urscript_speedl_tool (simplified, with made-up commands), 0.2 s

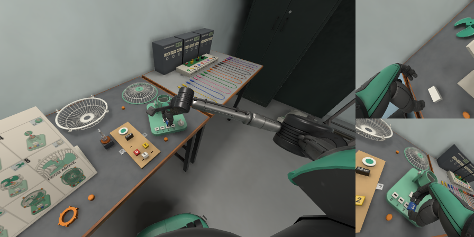R -31 439 399, 0 100 0, -41 0 91, 19, tips 15 30 123, 23 65 125, 6 64 125, -10 42 56, -22 42 51. L -803 365 -70, 0 100 0, 66 0 -75, 62, tips 15 -8 124, 24 -86 126, 6 -85 125, -10 -40 66, -21 -40 59. Base. Camera 529, 2 72 69, 100 -3 0

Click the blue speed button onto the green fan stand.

right: speedl(in_tool([-0.116, 0.084, 0.029, -0.01, -0.05, 0.36]), a=5)
right: rq_move(242)
right: set_thumb([0.000, 0.000, 0.000])
right: set_index([0.000, 0.000, 0.000])
right: set_middle([0.000, 0.000, 0.000])
right: set_ring([0.000, 0.000, 0.000])
right: set_little([0.000, 0.000, 0.000])
left: speedl(in_tool([0.000, 0.000, 0.000, 0.00, 0.00, 0.00]), a=5)
left: rq_move(89)
left: set_thumb([0.000, 0.000, 0.000])
left: set_index([0.000, 0.000, 0.000])
left: set_middle([0.000, 0.000, 0.000])
left: set_ring([0.000, 0.000, 0.000])
left: set_little([0.000, 0.000, 0.000])
set_base([0.000, 0.000, 0.00])
